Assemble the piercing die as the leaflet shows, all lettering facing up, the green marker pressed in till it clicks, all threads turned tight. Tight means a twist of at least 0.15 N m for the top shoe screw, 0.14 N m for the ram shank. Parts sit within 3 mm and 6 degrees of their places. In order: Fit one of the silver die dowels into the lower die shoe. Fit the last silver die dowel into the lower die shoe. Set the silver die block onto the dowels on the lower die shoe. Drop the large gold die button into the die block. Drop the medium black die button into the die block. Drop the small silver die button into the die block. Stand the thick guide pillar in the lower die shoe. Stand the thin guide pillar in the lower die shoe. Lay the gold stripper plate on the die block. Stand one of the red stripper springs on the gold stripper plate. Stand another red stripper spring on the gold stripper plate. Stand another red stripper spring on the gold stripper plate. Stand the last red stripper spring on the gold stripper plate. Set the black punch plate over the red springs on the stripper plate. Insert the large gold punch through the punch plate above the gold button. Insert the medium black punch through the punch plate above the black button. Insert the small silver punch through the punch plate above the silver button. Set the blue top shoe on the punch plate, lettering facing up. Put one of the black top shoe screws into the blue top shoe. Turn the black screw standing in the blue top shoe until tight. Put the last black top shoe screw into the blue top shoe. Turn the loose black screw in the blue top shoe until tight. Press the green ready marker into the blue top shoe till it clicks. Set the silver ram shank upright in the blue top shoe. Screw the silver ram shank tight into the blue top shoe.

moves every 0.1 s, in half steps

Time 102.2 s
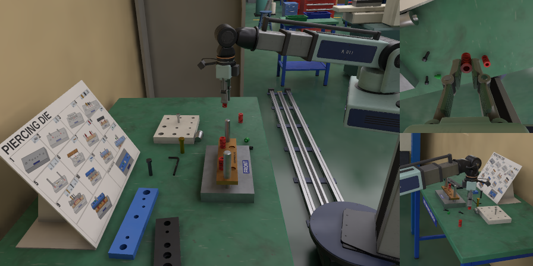C527 R520605524500600501534499594017e545552527

R498454373498474499500
R498454373500474500500
R498454373500474500500
R498452373498474499500
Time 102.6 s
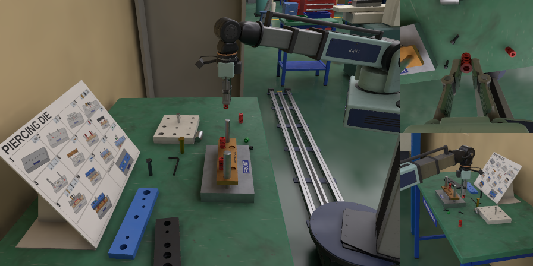C527 R520596502500600501519499598017e544545508

R498454373498474499500
R498454373498474499500
R498454373500474500500
R498454373500474500500
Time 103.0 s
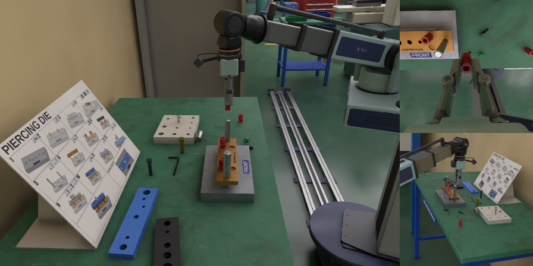C527 R520588480500600501503499600017e542538489

R498452373498474499500
R498452373498476499500
R498452375498474499500
R498454373500474500500
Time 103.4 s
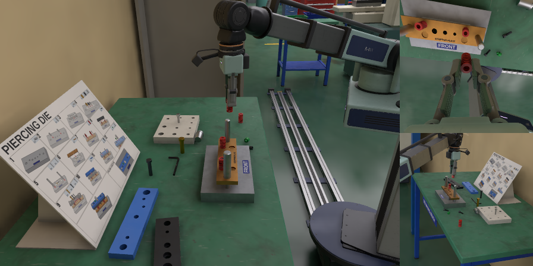C527 R519580458500600500488500599017e540530470

R498454373500474500500
R498470379500476500500
R498508394498478499500
R498554419498484499500
